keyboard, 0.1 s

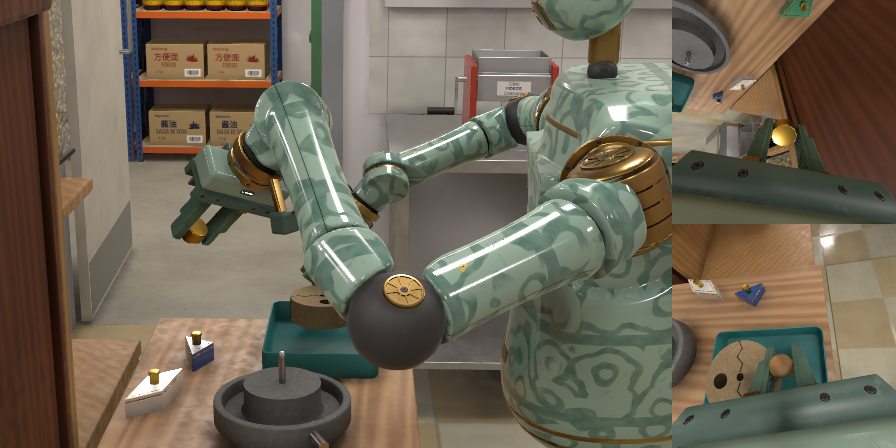R -43 615 1788, -62 77 -11, -15 2 99, 22. L -169 380 1254, -59 72 36, -76 -36 -54, 30. Base. Camera 740, 0 28 96, 100 0 0

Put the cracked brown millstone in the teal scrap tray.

R> d1 f13 w1 x10 L> x9
